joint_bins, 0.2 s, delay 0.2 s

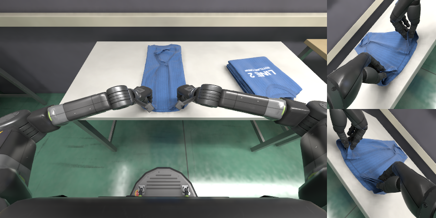R joints 70 44 -84 118 33 -61 59, 478 -88 43, 13 5 -99, 90 41 14, 0, tips 15 37 126, 21 51 126, 2 52 127, -13 48 122, -28 49 109. L joints 62 43 -74 119 31 -65 53, 469 78 43, 13 -6 -99, -89 43 -14, 0, tips 17 -41 125, 22 -54 127, 3 -46 124, -13 -47 122, -28 -49 109. Torso joints 258. Base. Head 0 52. Camera 101 0 535, 56 0 -83, 0 -100 0

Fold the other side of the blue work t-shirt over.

133 129 131 131 135 124 126 0 128 128 128 128 128 128 128 128 128 128 128 128 128 128 128 132 129 131 131 134 124 127 0 128 128 128 128 128 128 128 128 128 128 128 128 128 128 128 128 128 128 128 128 128
